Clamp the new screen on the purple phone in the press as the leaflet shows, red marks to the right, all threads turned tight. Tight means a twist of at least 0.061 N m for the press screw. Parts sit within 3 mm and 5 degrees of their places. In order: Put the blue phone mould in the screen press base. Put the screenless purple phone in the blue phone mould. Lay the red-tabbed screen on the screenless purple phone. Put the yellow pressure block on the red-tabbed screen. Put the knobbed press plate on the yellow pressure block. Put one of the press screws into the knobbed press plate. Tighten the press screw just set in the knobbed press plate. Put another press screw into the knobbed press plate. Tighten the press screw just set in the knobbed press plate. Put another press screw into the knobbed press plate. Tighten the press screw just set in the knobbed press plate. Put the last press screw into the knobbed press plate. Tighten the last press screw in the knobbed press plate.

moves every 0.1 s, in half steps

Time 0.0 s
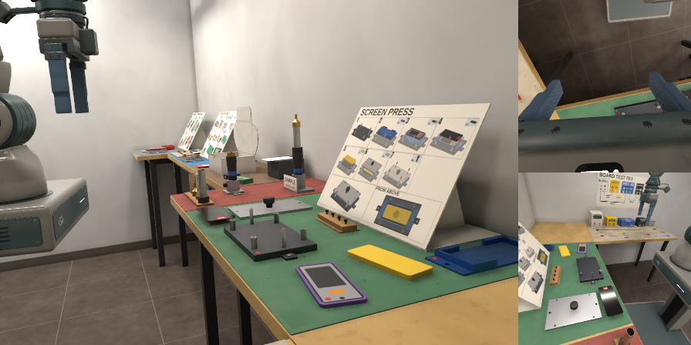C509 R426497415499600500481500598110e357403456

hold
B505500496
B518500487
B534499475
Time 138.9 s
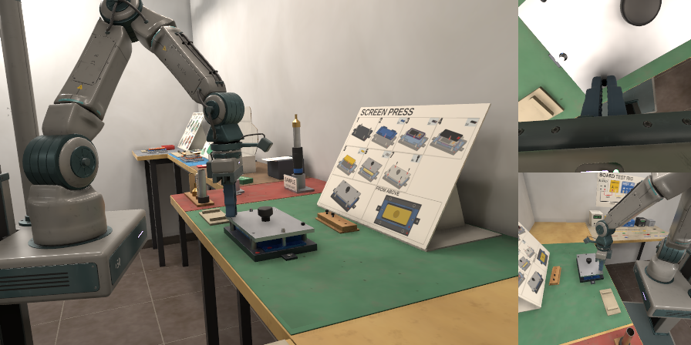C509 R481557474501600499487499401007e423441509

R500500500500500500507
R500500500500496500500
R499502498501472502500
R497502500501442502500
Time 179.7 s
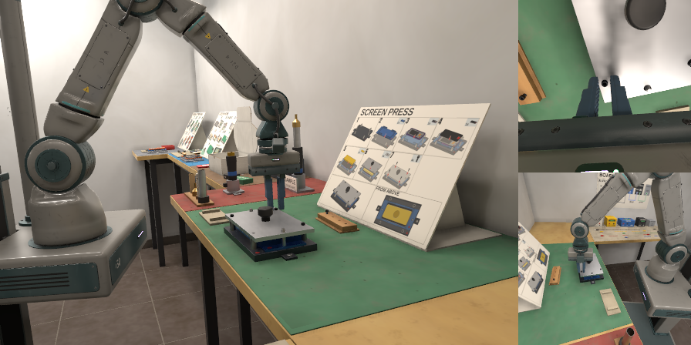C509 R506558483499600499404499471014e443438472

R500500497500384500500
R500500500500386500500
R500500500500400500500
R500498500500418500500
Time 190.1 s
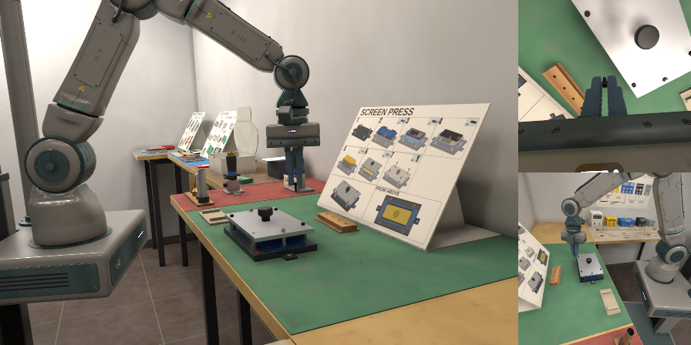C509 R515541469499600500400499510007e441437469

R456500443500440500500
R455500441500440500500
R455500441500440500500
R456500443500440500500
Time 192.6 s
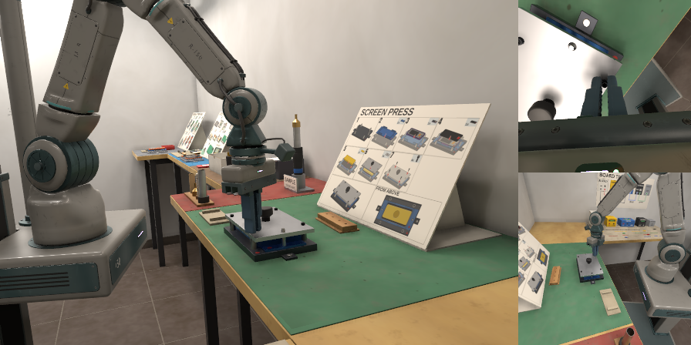C509 R493557441500600500441500419007e434434455

hold
R498504501500534500500
R498504501501572502500
R498504501501596502500
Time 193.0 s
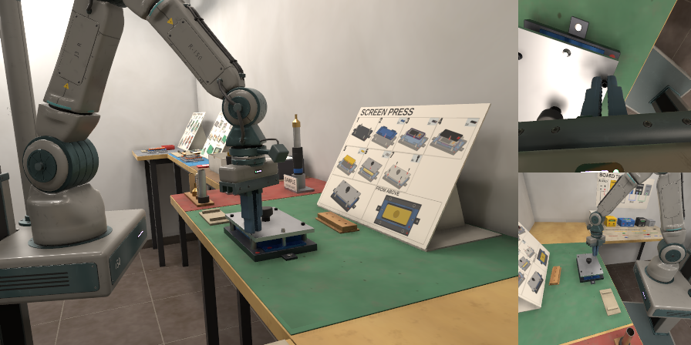C509 R493557441500600500423500437007e435434456

R498504501501610502500
R498504501498616501500
R498504501500618503500
R498504501501618502500
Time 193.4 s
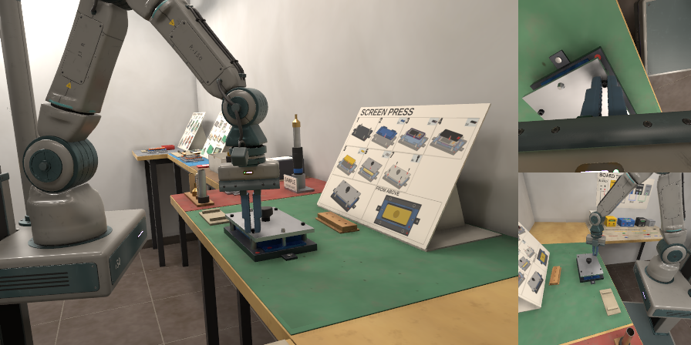C509 R493557441500600500401500516007e436434461

R498504501501618502500e511504531
R500504503501620502500
R500504503500620503500
R500504503501618502500
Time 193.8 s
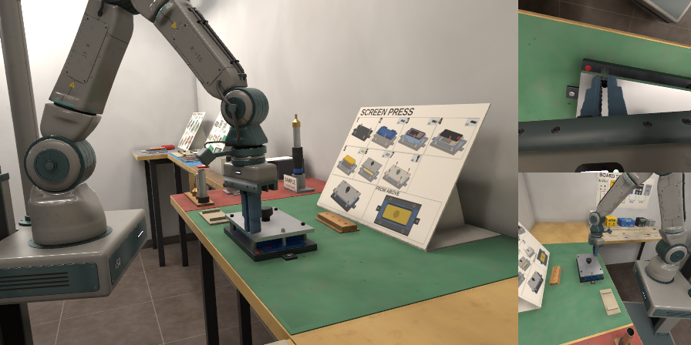C509 R493557441500600500441500581007e438435467

R498504501500618500500
R498504501500618500500
R500504500501618502500
R498504501501618502500e516512539
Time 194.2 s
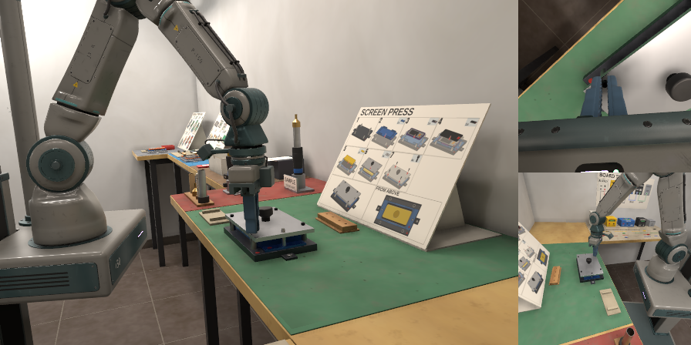C509 R493557441500600500525500597007e439436472

R498504501501618502500
R498504501500618503500
R498504501500618503500
R498504501500620500500
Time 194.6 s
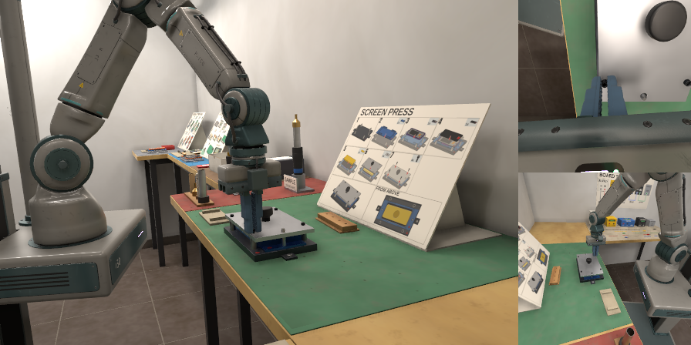C509 R493557441499600500595501532007e442439481

R498504501500620500500
R498506501501618502500e522528553
R498506501500618503500
R498506501500618503500
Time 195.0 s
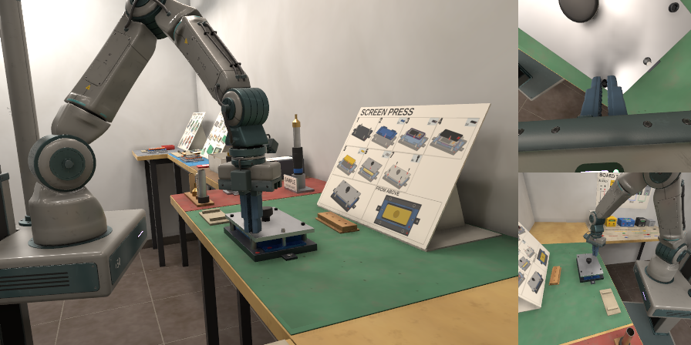C509 R493557441500600500585500447007e445444491

R498506501500616500500
R498506501500604500500
R498506501500584503500
R498506501500550503500
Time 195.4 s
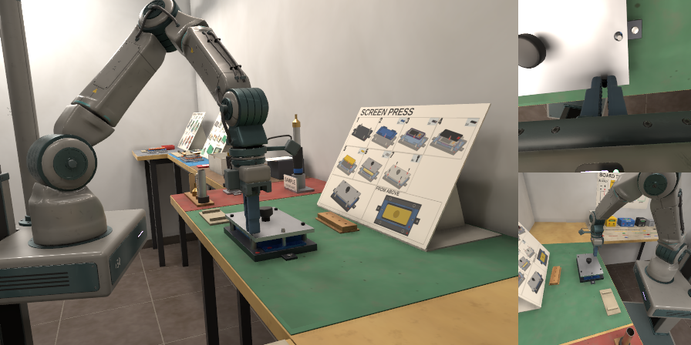C509 R493557441500600500531500405007e449450500

hold
R498506501500504500500
hold
R500500500
hold
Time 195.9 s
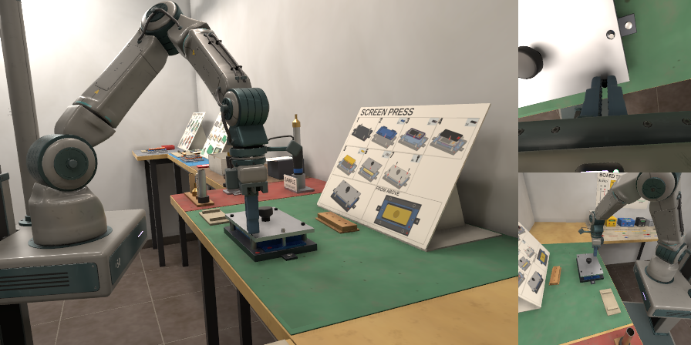C509 R493557441500600500517500401007e449451501

hold
hold
R500502500500466500510
R498504501500430500507
